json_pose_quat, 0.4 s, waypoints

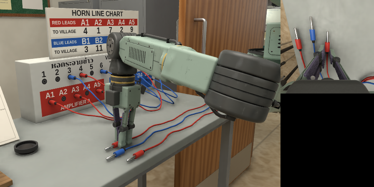R 523 257 19, 0 5 -100, 100 -1 0, 12. Base. Camera 31 767 324, 62 -74 -25, -77 -64 -1
{"arm": {"position": [0.523, 0.257, 0.019], "rotation": [0.019, -0.710, -0.704, -0.019], "gripper": 0.012}, "base": [0.000, 0.000, 0.000]}

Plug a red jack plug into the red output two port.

{"arm": {"position": [0.531, 0.252, 0.052], "rotation": [0.017, -0.727, -0.687, -0.022], "gripper": 0.000}}
